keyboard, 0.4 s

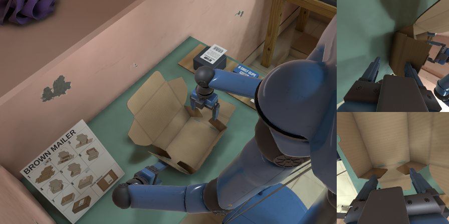R 40 1101 775, -1 100 1, -81 -1 58, 91. L -142 1113 512, 44 64 62, 38 -77 52, 68. Base. Camera 1195, -8 81 58, 99 10 0

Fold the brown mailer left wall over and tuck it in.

R> a1 f1 x63 L> d1
